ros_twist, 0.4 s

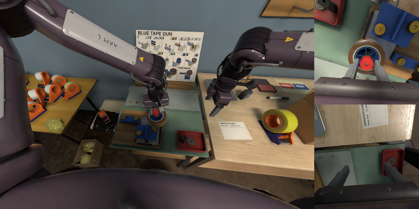R 454 -217 1032, 0 0 -100, -100 0 0, 90. L 433 41 973, 0 0 -100, -26 97 0, 39. Base. Head 6 53. Camera 131 6 1437, 60 6 -80, 10 -100 0

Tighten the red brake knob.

right_twist: {linear: {x: -0.001, y: 0.000, z: 0.001}, angular: {x: 0.00, y: 0.00, z: 0.00}}
right_gripper: {position: 0.090}
left_twist: {linear: {x: -0.001, y: -0.001, z: 0.001}, angular: {x: 0.00, y: 0.00, z: 0.00}}
left_gripper: {position: 0.048}
cmd_vel: {linear: {x: 0.000, y: 0.000}, angular: {z: 0.000}}
head: {pan: 0.00, tilt: 0.00}
